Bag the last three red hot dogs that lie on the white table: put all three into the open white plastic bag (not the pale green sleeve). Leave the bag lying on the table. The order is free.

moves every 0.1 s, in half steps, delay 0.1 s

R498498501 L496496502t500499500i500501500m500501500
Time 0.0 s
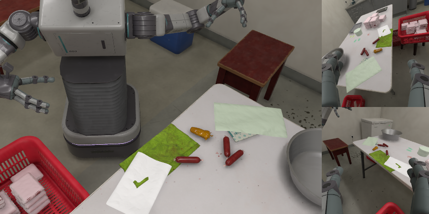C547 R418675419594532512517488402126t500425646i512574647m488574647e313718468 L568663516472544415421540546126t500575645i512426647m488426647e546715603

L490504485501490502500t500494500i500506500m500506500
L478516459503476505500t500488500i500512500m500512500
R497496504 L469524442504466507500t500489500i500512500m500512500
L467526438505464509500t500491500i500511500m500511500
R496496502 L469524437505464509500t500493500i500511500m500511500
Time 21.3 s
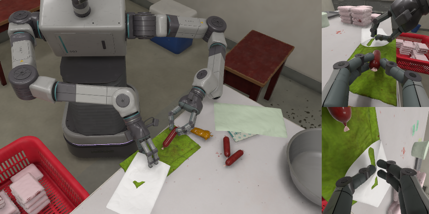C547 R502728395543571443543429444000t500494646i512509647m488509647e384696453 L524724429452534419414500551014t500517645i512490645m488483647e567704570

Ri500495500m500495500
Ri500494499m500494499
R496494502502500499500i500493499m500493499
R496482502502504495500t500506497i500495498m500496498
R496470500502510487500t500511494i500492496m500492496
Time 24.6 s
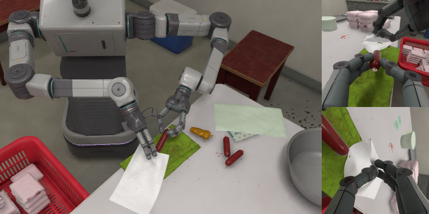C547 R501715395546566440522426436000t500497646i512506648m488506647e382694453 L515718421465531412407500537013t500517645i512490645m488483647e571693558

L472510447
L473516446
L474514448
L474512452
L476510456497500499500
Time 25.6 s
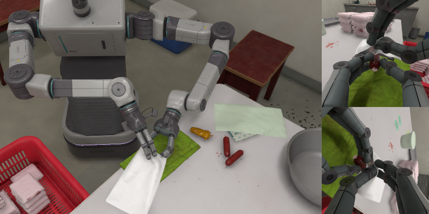C547 R501716394546566440522426436000t500497646i512506648m488506647e382694453 L504726397463526411408500539013t500517645i512490645m488483647e570689530

Le497522486
hold
hold
hold
L496498502
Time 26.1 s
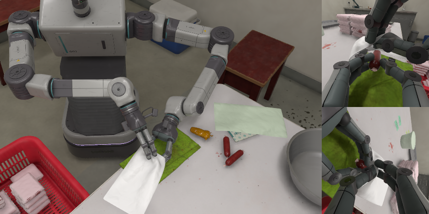C547 R501715395546566440522426436000t500497646i512506648m488506647e382694453 L503727395462523410408500539013t500517645i512490645m488482647e569692529

hold
hold
hold
hold
hold
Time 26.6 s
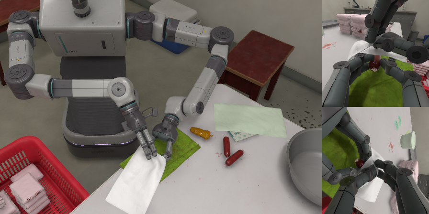C547 R501716394546566440522426436000t500497646i512506648m488506647e382694453 L503728395462523410408500538013t500517645i512490645m488482647e569692529

hold
hold
hold
hold
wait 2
L498496505
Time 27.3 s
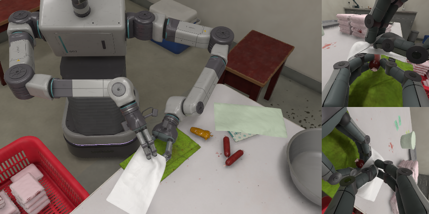C547 R501716395546566440522426436000t500497646i512506648m488506647e382694453 L503727395462523410408500538013t500517645i512490645m488482647e569692529

L505494522502498499500
L513492541505496497500
L516490551507496496500
L517490552507496496500
L517492552505496497500
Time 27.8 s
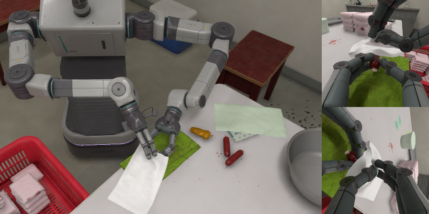C547 R501715395546566440522426436000t500497646i512506648m488506647e382694453 L507726403465527410407500536013t500517645i512490645m488482647e571691536

L516492551505496497500
L518490550505498497500
L518490550505498497500
L518490550506500499500
L518488550506500499500e493508551
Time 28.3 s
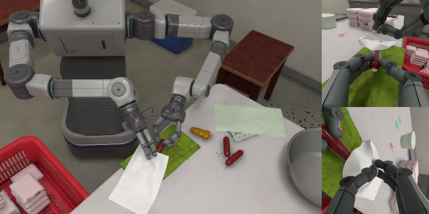C547 R501716395546566440522426436000t500497646i512506648m488506647e382694453 L513725418468533411406500534013t500517645i512490645m488482647e571690554

L518486547505500497500e496510548
L516482546e493508547
L516472542502500499500e492506545
L512470539504500498500
L505480522
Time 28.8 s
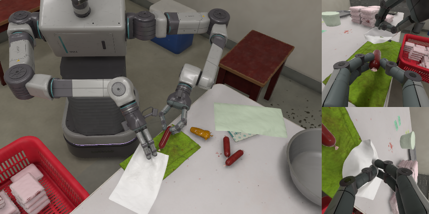C547 R501715395546565440522426436000t500497646i512506648m488506647e382694453 L518720429469537412406501533013t500517645i512490645m488482647e569692569

hold
hold
L498496501
hold
L499492503498500501500
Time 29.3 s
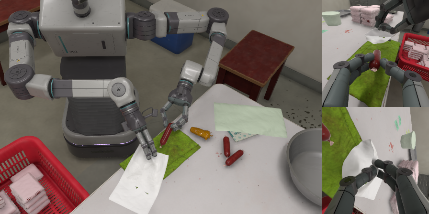C547 R501716394546566440522426436000t500497646i512506648m488506647e382694453 L519720430469538413406501534013t500517645i512490645m488482647e569693570

L501478497496502502500
L503466494493504504500
L499466482493504504500
L494476472495502503500
L484486461495500503500
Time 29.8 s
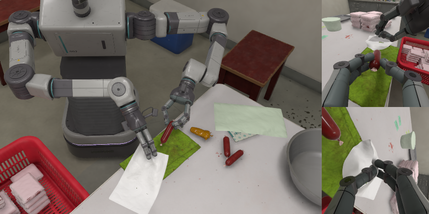C547 R501715395546566440522426436000t500497646i512506648m488506647e382694453 L519714426466533412407500536013t500517645i512490645m488482647e569693567

L478498455494500501500
L476506451494500501500
L478510455
L486506474
L492500493
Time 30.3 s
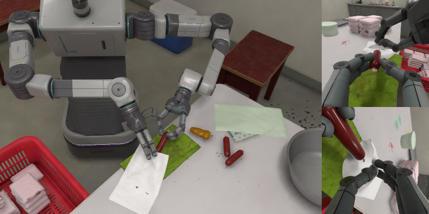C547 R501716394546566440522426436000t500497646i512506648m488506647e382694453 L514716415466529411407500536013t500517645i512490645m488482647e571691555

hold
hold
hold
L486508478
L474520455
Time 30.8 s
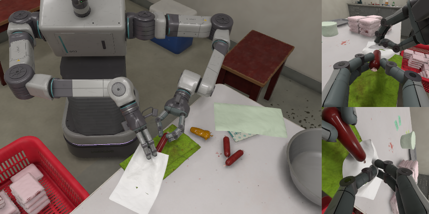C547 R501715395546566440522426436000t500497646i512506648m488506647e382694453 L514716414466529411407500536013t500517645i512490645m488482647e571691553

L466524446498502501500
L469522451
L474518460498502501500
L475514466496502500500
L479514470
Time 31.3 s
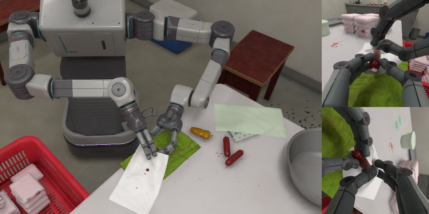C547 R501716395546566440522426436000t500497646i512506648m488506647e382694453 L506723400464527411407500537013t500517645i512490645m488482647e571690535

L481514476496500500500e492500456
L483514484496500502500
L484512488496500502500
L490508494
hold
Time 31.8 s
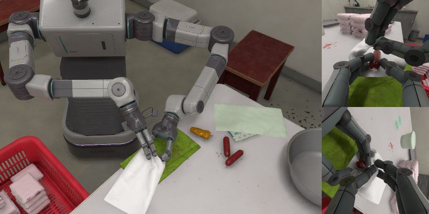C547 R501716394546566440522426436000t500497646i512506648m488506647e382694453 L503727395463524410407500538013t500517645i512490645m488482647e569692529

hold
hold
hold
hold
hold
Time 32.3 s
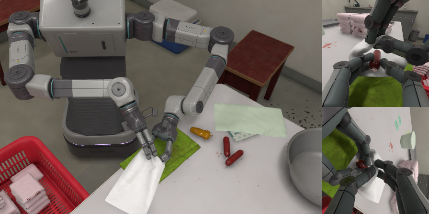C547 R501716394546566440522426436000t500497646i512506648m488506647e382694453 L503727395463525410407500538013t500517645i512490645m488482647e569692529

hold
hold
hold
hold
hold
